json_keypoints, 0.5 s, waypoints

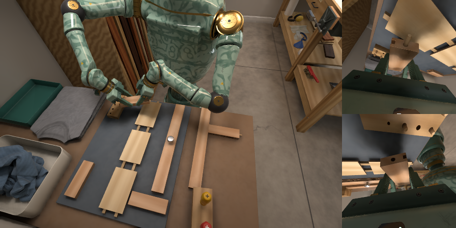R 429 -83 904, -37 44 -82, -77 -64 0, 50. L 401 -49 904, 36 -43 -83, 77 64 0, 50. Base. Camera 805 424 1569, -49 -34 -80, -53 85 -3
{"right": {"points": [473.2, -135.6, 1002.4, 455.8, -60.3, 904.2, 402.1, -104.8, 904.4]}, "left": {"points": [358.0, 2.7, 1003.5, 427.8, -26.8, 904.2, 374.2, -71.3, 904.2]}, "base": [0.0, 0.0, 0.000]}

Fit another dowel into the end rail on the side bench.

{"right": {"points": [473.7, -135.7, 1002.1, 467.0, -51.4, 903.9, 391.7, -113.8, 904.2]}, "left": {"points": [358.0, 2.7, 1004.3, 423.8, -30.1, 904.9, 377.8, -68.1, 904.9]}, "base": [0.1, -0.1, 0.000]}
